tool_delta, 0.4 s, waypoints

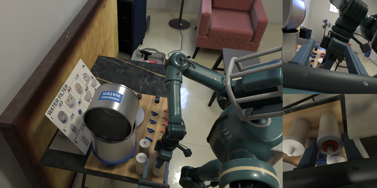R 109 962 607, -21 98 2, -19 -2 -98, 49. L 88 853 519, 18 -22 96, 98 -1 -18, 62. Base. Camera 1836, 2 69 73, 100 -3 0

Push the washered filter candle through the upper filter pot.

R479491405448499511490 L500500500500500500500 B500500500
